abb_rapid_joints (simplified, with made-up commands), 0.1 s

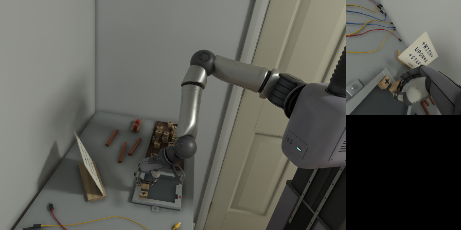R joints 102 37 41 111 40 65 -65, 497 -162 854, 1 -13 -99, 94 -34 5, 20, tips 13 22 104, 20 55 105, 6 55 106, -8 36 47. Torso joints 821. Base. Camera 681 500 1495, -30 -82 -48, -95 27 14
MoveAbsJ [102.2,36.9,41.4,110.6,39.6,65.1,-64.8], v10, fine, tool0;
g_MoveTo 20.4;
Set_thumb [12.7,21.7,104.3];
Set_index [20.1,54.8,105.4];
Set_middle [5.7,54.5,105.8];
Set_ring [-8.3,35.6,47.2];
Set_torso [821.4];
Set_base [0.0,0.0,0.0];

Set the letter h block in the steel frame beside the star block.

MoveAbsJ [100.1,36.0,40.9,108.8,37.9,64.0,-63.7], v100, fine, tool0;
g_MoveTo 5.8;
Set_thumb [13.7,30.9,101.9];
Set_index [19.5,50.3,104.3];
Set_middle [5.2,49.7,104.3];
Set_ring [-8.3,35.6,47.1];
